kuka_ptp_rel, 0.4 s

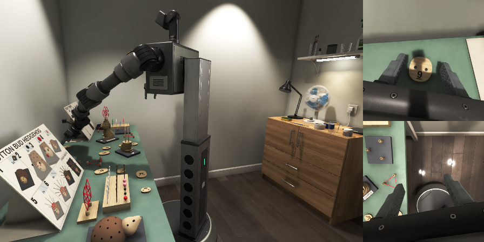R joints 116 34 -124 134 -71 -9 36, 443 -282 322, 22 -13 -97, -52 -86 0, 72. L joints 54 21 -79 47 -24 -45 -68, 722 318 47, 57 29 -77, 46 -89 0, 64. Torso joints 875. Base. Camera -544 1041 480, 45 -87 -22, -89 -46 2

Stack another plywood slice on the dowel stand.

R: PTP_REL {A1 -0.02, A2 0.09, A3 -0.02, A4 -0.08, A5 0.03, A6 -0.01, A7 -0.16}
L: PTP_REL {A1 -0.62, A2 -2.01, A3 -1.08, A4 -4.58, A5 2.31, A6 2.58, A7 -1.11}
